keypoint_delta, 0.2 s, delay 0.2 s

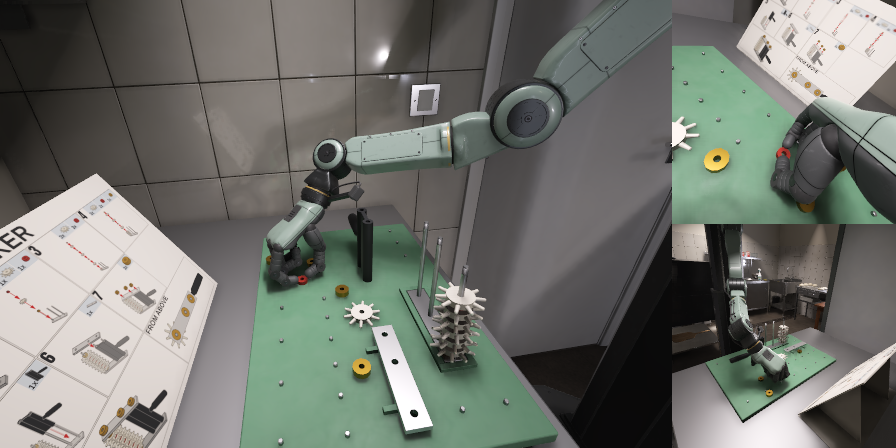R -87 403 524, 10 98 -18, -87 0 -49, 6, tips 22 37 128, 24 72 131, 8 52 79, -13 50 71. Base. Camera 422, -2 46 89, 100 4 0

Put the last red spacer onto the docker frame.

R515461489495499498505499503t500502499i500496498m500501499r500501498 B500500500
